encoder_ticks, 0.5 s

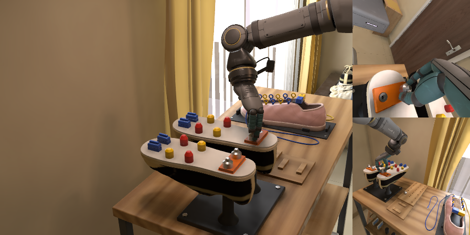R joints 12 40 22 70 18 91 -122, 481 94 180, 0 0 -100, -60 80 0, 10, tips 13 24 105, 13 55 106, 6 36 62. Torso joints 583. Base. Camera 169 875 612, 50 -76 -42, -85 -53 -6
2182,2506,2295,2849,2251,3078,660,10,13,24,105,13,55,106,6,36,62,583,0,0,2048

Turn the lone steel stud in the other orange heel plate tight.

2174,2524,2299,2822,2233,3107,641,0,15,43,98,16,37,99,6,37,58,583,0,0,2048
